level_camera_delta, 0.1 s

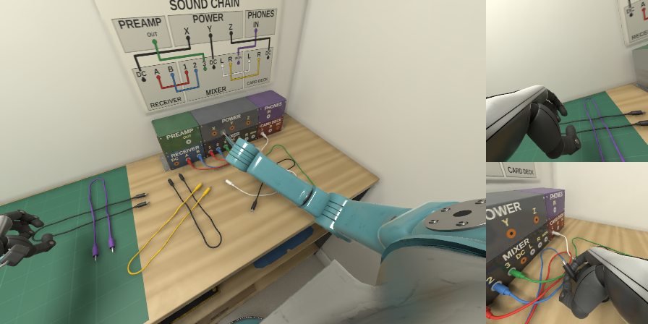R 0 479 481, -42 81 41, 84 17 52, 0, tips 16 41 104, 21 54 107, 7 45 61. L -436 393 174, 5 88 47, 74 29 -61, 12, tips 17 -28 107, 17 -66 108, 6 -44 74. Base. Head -31 45. Camera 512, 0 71 71, 100 0 0

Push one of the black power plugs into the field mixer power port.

R506503487503497497500t502510495i501491495m500499506 L500500500500500500499t499500500i500500500m500500500 B500500500 E501500
